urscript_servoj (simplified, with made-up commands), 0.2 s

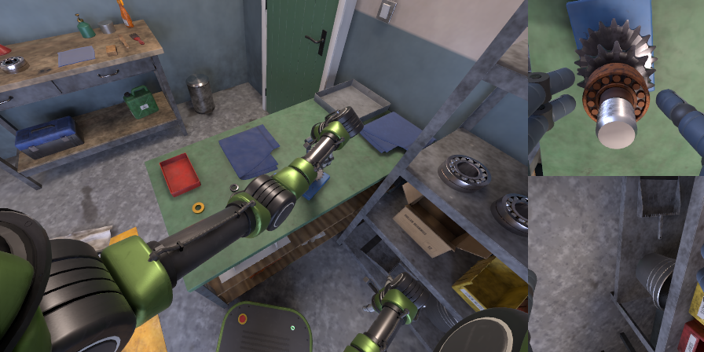R joints 41 -20 105 0 -100 0, 288 -399 722, 32 -27 -91, 68 -60 42, 126, tips 0 -75 146, 12 74 147, -12 74 147. L joints -34 54 46 -39 -88 -107, 690 -108 993, 0 0 -100, 75 66 0, 65, tips 0 42 146, 12 -40 147, -12 -40 146. Torso joints 646. Base. Camera 106 9 1642, 58 9 -81, 15 -99 0
right: servoj([0.7162, -0.3576, 1.8388, 0.0066, -1.7401, -0.0003])
right: rq_move(0)
right: set_thumb([0.000, -0.075, 0.146])
right: set_index([0.012, 0.074, 0.147])
right: set_middle([-0.012, 0.074, 0.147])
left: servoj([-0.5944, 0.9425, 0.7957, -0.6755, -1.5418, -1.8687])
left: rq_move(124)
left: set_thumb([0.000, 0.042, 0.146])
left: set_index([0.012, -0.040, 0.147])
left: set_middle([-0.012, -0.040, 0.146])
set_torso([0.646])
set_base([0.000, 0.000, 0.0000])

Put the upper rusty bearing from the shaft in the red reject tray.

left: servoj([-0.5944, 0.9420, 0.7970, -0.6755, -1.5416, -1.8688])
left: rq_move(135)
left: set_thumb([0.000, 0.038, 0.146])
left: set_index([0.012, -0.036, 0.147])
left: set_middle([-0.012, -0.036, 0.147])
